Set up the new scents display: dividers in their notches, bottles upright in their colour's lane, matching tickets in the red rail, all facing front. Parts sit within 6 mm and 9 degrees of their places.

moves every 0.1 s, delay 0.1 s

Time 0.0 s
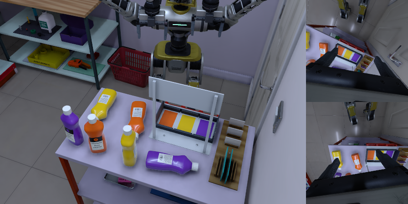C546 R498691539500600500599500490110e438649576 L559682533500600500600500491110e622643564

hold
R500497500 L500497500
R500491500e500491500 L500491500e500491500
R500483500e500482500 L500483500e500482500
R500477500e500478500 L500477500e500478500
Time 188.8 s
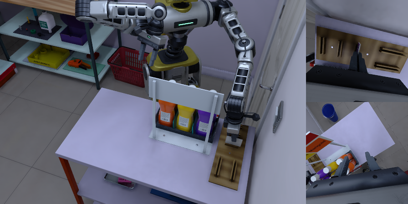C546 R491692494475593473424499565050e433642514 L591762447516598494466500406002e602689517

L504470525500496497500
L506477538500495496500e535466514
L506483546500494494500
L506487550500494492500
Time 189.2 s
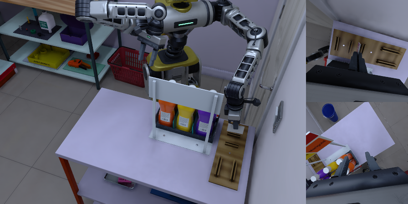C546 R491692494475593473424499565050e433642514 L592750457521598493471500404002e615676521

L505490552499496492500
L503492552498498492500
L495497549497501495500
L484502546497504499500
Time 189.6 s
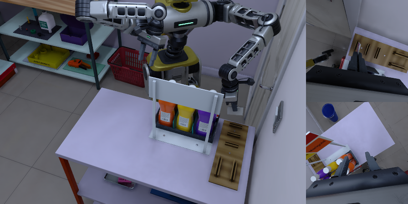C546 R491692494475593473424499565050e433642514 L594744482534594491476500403002e627663530

L470511537497506505500
L460519526498507511500
L460529517500506513500
L466535510501504513500e495523491
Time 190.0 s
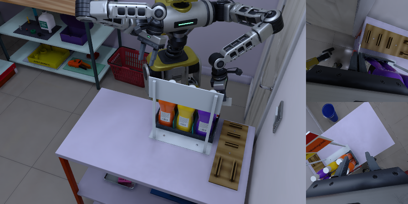C546 R491692494475593473424499565050e433642514 L583749495526595485469493405002e628665530

L479532505501502508500
L492525502500501503500
L499516500
L500507500
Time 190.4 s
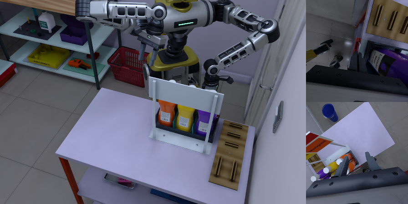C546 R491692494475593473424499565050e433642514 L573762498514598485466491406002e625674527

L500502500
hold
hold
L500504500
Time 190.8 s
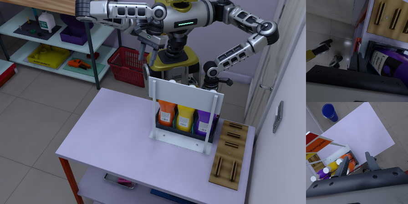C546 R491692494475593473424499565050e433642514 L573764498513598485466490407002e625675526

L499507500500500501500
L499509500
L500509499
L499508497
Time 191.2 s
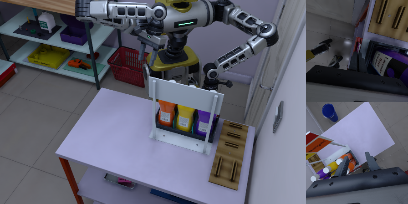C546 R491692494475593473424499565050e433642514 L573767498513598485466490407002e625677526

L499507497
L499508498
L500509498
L500509498
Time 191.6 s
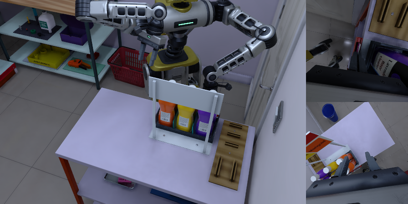C546 R491692494475593473424499565050e433642514 L572771497513598485466490406002e624679525

L500509499
hold
L500502499
hold
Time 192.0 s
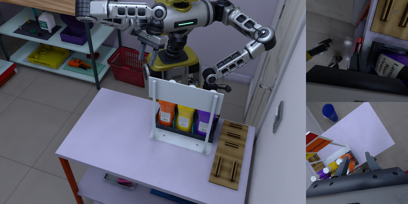C546 R491692494475593473424499565050e433642514 L572774497513598485466490406002e624682525

hold
L500500499500500500514
hold
hold
hold
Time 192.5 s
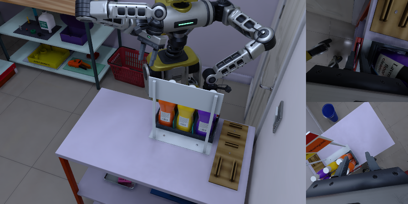C546 R491692494475593473424499565050e433642514 L572773497513598485466490406016e623682525

L500500500
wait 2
L500492501
L501482503500501500500e502485502
L502469509499505498500
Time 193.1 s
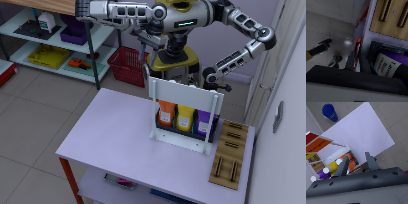C546 R491692494475593473424499565050e433642514 L572771497513598485466490406016e624681525

L502459516498509495500
L502454522497513494500
L502454527498515493534
L502455528499515493500e502463513
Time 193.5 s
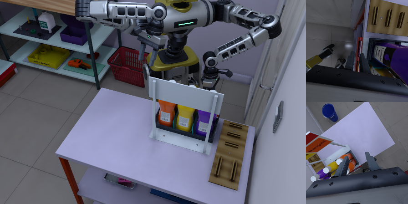C546 R491692494475593473424499565050e433642514 L573753505517596479451490413016e626668528

L503455528500514494500
L502454528502512495500
L501453527503510497500
L501452526505508499500
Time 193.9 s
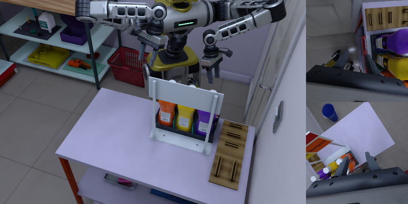C546 R491692494475593473424499565050e433642514 L574733517520595476434495425050e628653535

L501452524507505502500
L500454520508502505500e516484530
L500458517508499506500
L499469511507498506500
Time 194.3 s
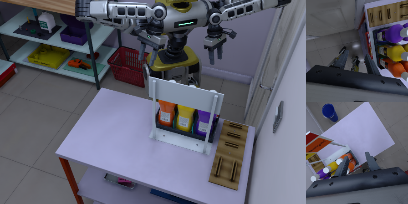C546 R491692494475593473424499565050e433642514 L575710528514598485430499429050e636643551

L499481506505498505500
L500491502503498502500
hold
hold
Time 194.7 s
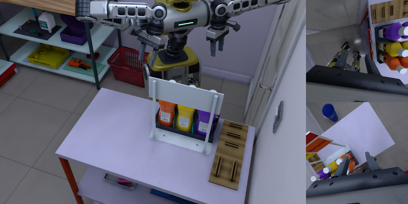C546 R491692494475593473424499565050e433642514 L575705530510599490432500427050e638643554

hold
hold
hold
hold
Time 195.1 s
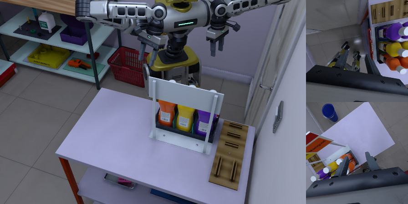C546 R491692494475593473424499565050e433642514 L575705530510599490432500427050e638643554

hold
hold
hold
hold
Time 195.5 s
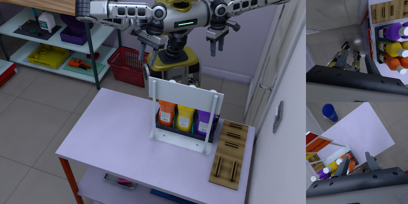C546 R491692494475593473424499565050e433642514 L574705530510599490432500427050e638643553

done
